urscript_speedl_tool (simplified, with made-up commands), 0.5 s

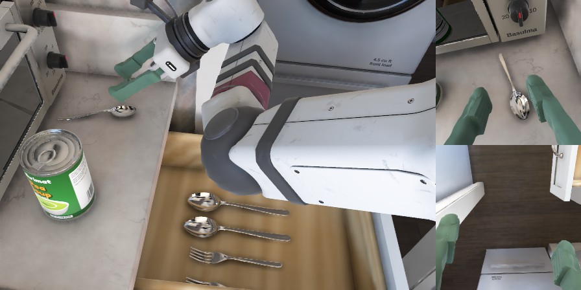R 528 233 476, 0 100 0, -93 0 37, 100. L -122 419 489, -76 65 0, 0 1 100, 40. Camera 1416, 5 76 65, 100 -7 0

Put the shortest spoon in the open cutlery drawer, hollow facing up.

right: speedl(in_tool([0.000, 0.000, 0.000, 0.00, 0.00, 0.00]), a=5)
right: rq_move(0)
left: speedl(in_tool([-0.002, -0.002, 0.034, 0.00, 0.00, 0.00]), a=5)
left: rq_move(153)
